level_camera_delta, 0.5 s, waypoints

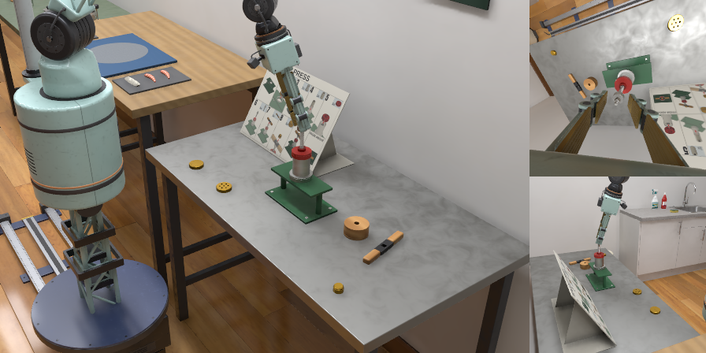R 93 753 1627, 32 94 -9, -23 17 96, 54. Camera 1030, 0 50 87, 100 1 0

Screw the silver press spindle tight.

R506497500500449536500
